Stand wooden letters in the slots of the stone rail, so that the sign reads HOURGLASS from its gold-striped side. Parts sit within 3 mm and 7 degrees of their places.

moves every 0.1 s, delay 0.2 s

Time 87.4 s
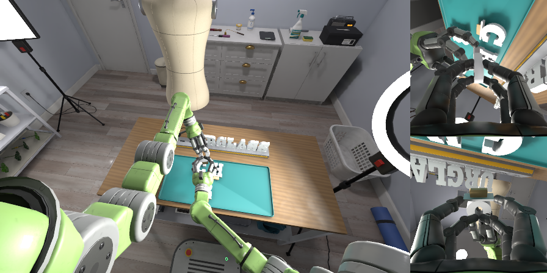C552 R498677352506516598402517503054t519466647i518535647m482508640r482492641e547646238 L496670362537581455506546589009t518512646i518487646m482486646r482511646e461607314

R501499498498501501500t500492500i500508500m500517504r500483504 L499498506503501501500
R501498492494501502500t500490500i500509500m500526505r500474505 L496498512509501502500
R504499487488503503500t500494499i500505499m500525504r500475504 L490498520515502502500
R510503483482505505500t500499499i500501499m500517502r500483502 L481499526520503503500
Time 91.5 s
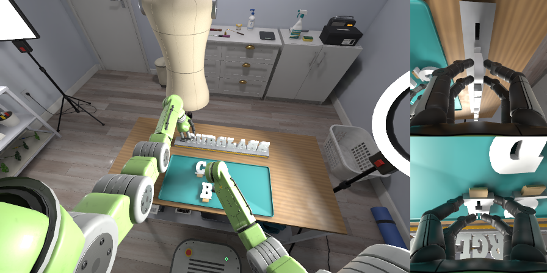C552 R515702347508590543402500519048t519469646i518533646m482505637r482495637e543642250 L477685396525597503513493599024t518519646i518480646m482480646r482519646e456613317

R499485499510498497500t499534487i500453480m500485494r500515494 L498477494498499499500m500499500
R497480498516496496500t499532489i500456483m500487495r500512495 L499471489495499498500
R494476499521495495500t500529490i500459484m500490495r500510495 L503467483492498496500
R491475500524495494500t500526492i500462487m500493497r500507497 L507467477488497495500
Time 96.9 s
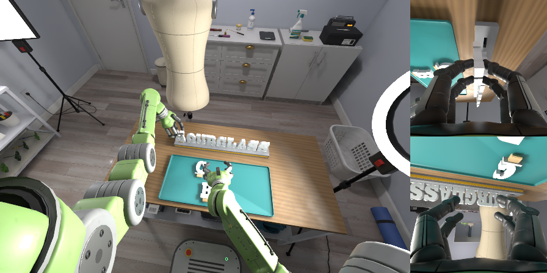C552 R515671337501566575400507496065t519459647i518540647m482540646r482460647e556640226 L462675395539592501512494599009t518511646i518486646m482486646r482511646e445612318

R510496498488500502500 L506506505
R506498499 L505502501
R502499499498500500500 L502500499
hold
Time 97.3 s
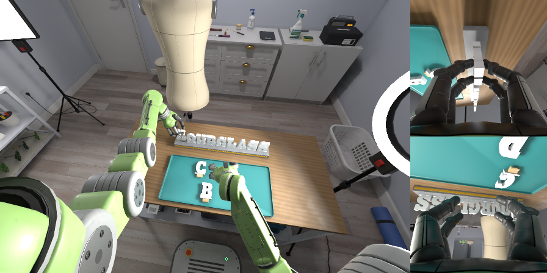C552 R519669336499578563400503494065t519459647i518540647m482540646r482460647e553639229 L464679398538593503512492599009t518511646i518486646m482486646r482511646e446610320

hold
hold
hold
R501500499
R502501499500501500500
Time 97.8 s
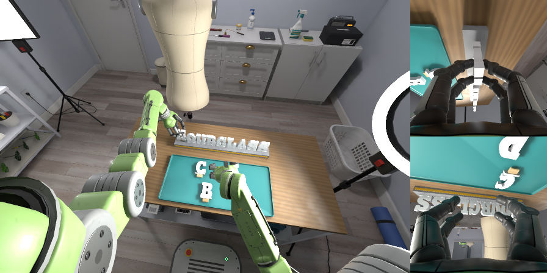C552 R519669336499578562400503494065t519459647i518540647m482540646r482460647e553639229 L464679399538593504512491599009t518511646i518486646m482486646r482511646e446610320

hold
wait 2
R500499499
L501500498499501500500t500468479i500545467r500458469
L501502498
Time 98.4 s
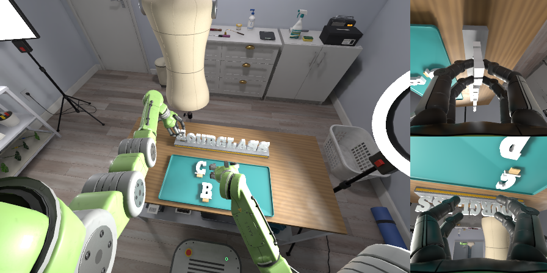C552 R519670336499578562400503495065t519459647i518540647m482540646r482460647e553639229 L464679399538593504512491599009t518511646i518486646m482486646r482511646e446610320

L501503498
L500504498
L500504499
L500504499
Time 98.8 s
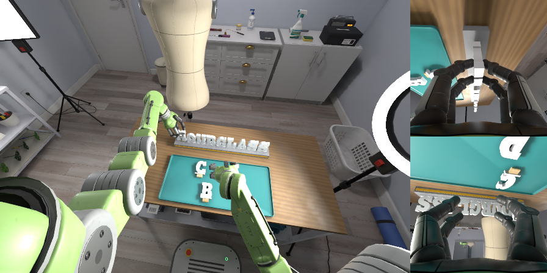C552 R519670336499578562400503495065t519459647i518540647m482540646r482460647e553639229 L464681398538593502513492599009t518511646i518486646m482486646r482511646e446609320

L500504498
L501505498
L501504498
L500502499
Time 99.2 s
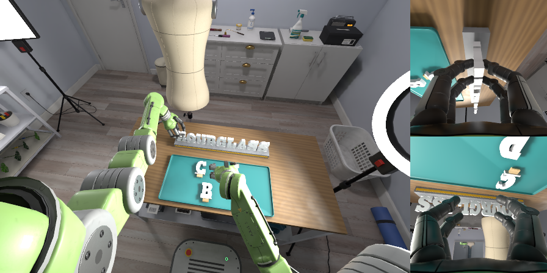C552 R519670336499578562400503495065t519459647i518540647m482540646r482460647e553639229 L464683398538593502513492599009t518511646i518486646m482486646r482511646e446609321

L500500499
hold
hold
hold
hold
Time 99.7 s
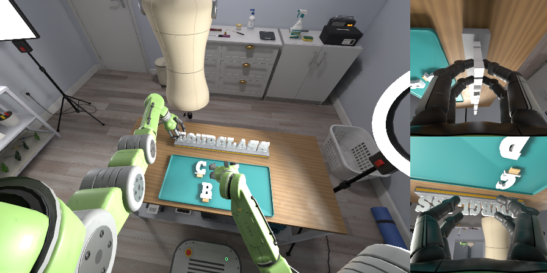C552 R519670336499578562400503495065t519459647i518540647m482540646r482460647e553639229 L464684398538593503513492599009t518511646i518486646m482486646r482511646e446608321

hold
L501498498
hold
Li500546466r500458470
hold
Lt500475486i500537477m500535479r500466480
L500499498t500491496i500514494m500513495r500487495
Lt500501500i500500501m500500501r500500501
Lt500501500i500499500m500499500r500501500
Lt500501500i500499500m500499500r500501500
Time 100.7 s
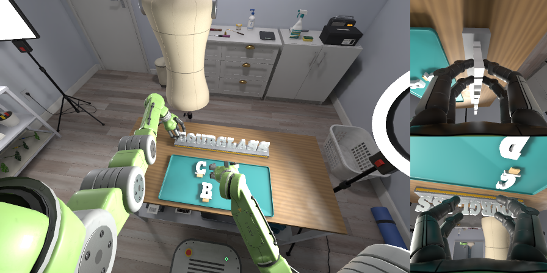C552 R519670336499578562400503495065t519459647i518540647m482540646r482460647e553639229 L464684398538593503513492599011t518512646i518485646m482486646r482512646e446609321

Lt500501499i500498499m500499499r500501499
Lt500506499i500495499m500495499r500506499
Lt500512500i500489500m500489499r500513499
Li500491501m500491500r500511500
Lt500506501i500495501
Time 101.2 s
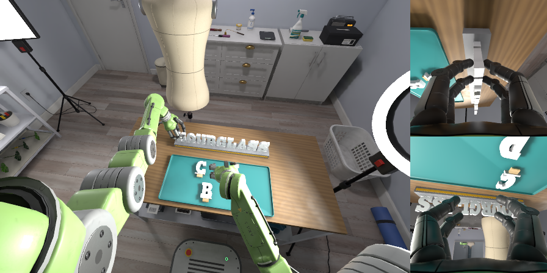C552 R519670336499578562400503495065t519459647i518540647m482540646r482460647e553639229 L464684398538593502513492599020t518517645i518481646m482482646r482517646e446609321

L500497498m500499501r500502501
L498493498
L496488497
L494481494
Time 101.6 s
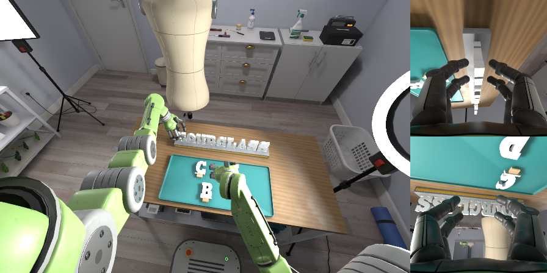C552 R519670336499578562400503495065t519459647i518540647m482540646r482460647e553639229 L464683398538593502513492599035t518525646i518474647m482474646r482526647e446609321

L492475491502500500500
L492472484504500499500
L493471477504501499500
L495472471505501499500
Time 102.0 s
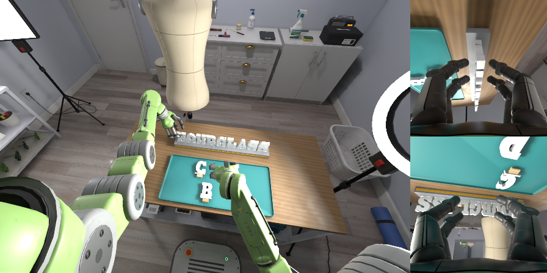C552 R519670336499578562400503495065t519459647i518540647m482540646r482460647e553639229 L461675396538593505512490599035t518525646i518474647m482475647r482526647e444615314

L497476467505501499500
L499481464505501498500
L500484464504500498500
L502488467504500499500
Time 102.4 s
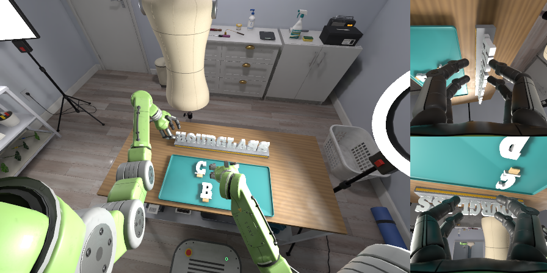C552 R519670336499578562400503495065t519459647i518540647m482540646r482460647e553639229 L458663382539591514513480597035t518525646i518474647m482475647r482526647e444624299

L503491472504501499500
L503495479504501499500
L502497485503500499500
L501499492
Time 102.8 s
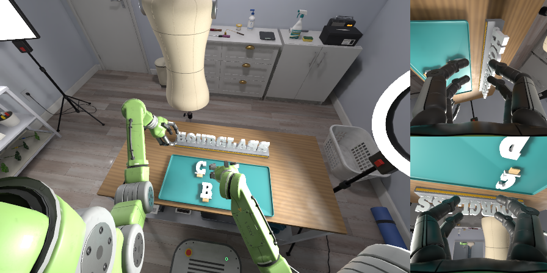C552 R519670336499578562400503495065t519459647i518540647m482540646r482460647e552639230 L459659371540589521512472595035t518525646i518474647m482475647r482526647e445629286

L501499497
hold
hold
hold
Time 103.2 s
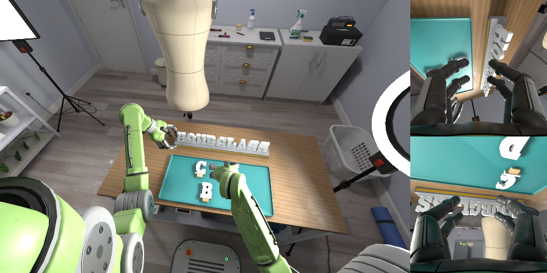C552 R519670336499578562400503495065t519459647i518540647m482540646r482460647e552639230 L459658369540589521512472595035t518525646i518474647m482475647r482526647e446630284

hold
L500500499
hold
hold
hold
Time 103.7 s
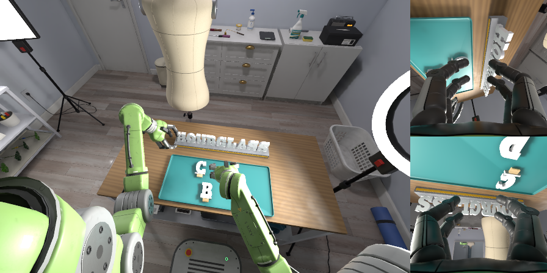C552 R519670336499578562400503495065t519459647i518540647m482540646r482460647e552639230 L459659369541589521512472595035t518525646i518474647m482475647r482526647e446630284

hold
hold
hold
L500500499
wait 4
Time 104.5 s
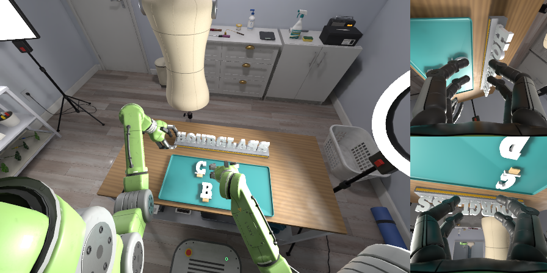C552 R519670336499578562400503495065t519459647i518540647m482540646r482460647e552639230 L459659369541589521512472595035t518525646i518474647m482475647r482526647e446630284

hold
hold
hold
hold
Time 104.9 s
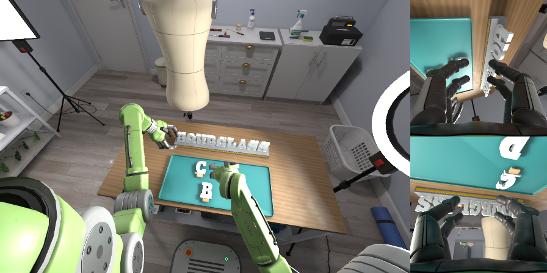C552 R519670336499578562400503495065t519459647i518540647m482540646r482460647e552639230 L459659369541589521512472595035t518525646i518474647m482475647r482526647e446630284

hold
hold
hold
hold
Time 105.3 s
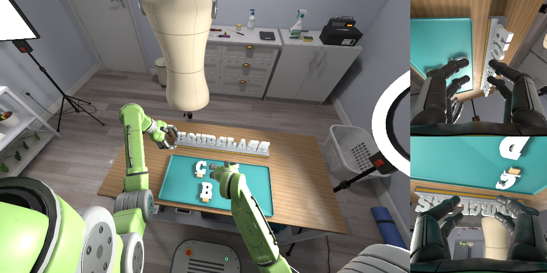C552 R519670336499578562400503495065t519459647i518540647m482540646r482460647e552639230 L459659369541589521512472595035t518525646i518474647m482475647r482526647e446630284

done
